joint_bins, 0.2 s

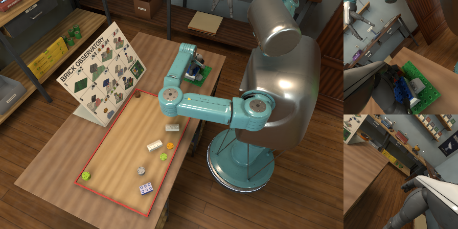R joints 128 98 -76 131 -95 91 -137, 418 -420 204, 0 0 -100, 98 -20 0, 96, tips 15 -12 123, 21 106 124, 4 106 125. L joints 102 15 -87 103 90 -58 -8, 441 -80 49, 1 4 -100, 7 100 4, 36, tips 14 -11 111, 15 -80 111, 6 -44 69. Torso joints 144. Base. Camera 229 743 888, 21 -51 -83, -92 -40 1

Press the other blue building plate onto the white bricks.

128 128 128 129 128 128 128 255 128 128 128 128 128 128 128 128 128 130 129 132 129 133 126 127 88 127 132 128 128 126 128 128 128 128 128 128 128 128
